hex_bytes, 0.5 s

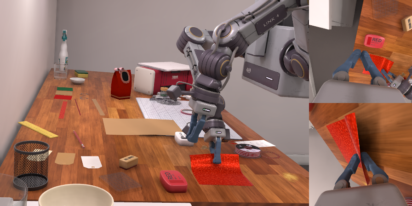R 229 413 1106, 9 83 -55, -12 56 82, 2. L 121 278 892, -17 98 -3, -16 0 99, 0. Base. Camera 439, 2 23 97, 99 -10 0

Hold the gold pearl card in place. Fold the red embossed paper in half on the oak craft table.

7FE8108047CB7F6803F8E800800800800800800FFF800800800
